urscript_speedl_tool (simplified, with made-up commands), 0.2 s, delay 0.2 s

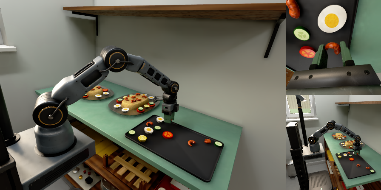R 187 446 770, 11 99 -7, 52 1 86, 34. Base. Camera 495, 3 38 93, 100 -8 0

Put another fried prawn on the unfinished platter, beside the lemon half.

speedl(in_tool([0.244, 0.036, -0.090, -0.07, -0.01, -0.38]), a=5)
rq_move(165)
set_base([0.000, 0.000, 0.00])
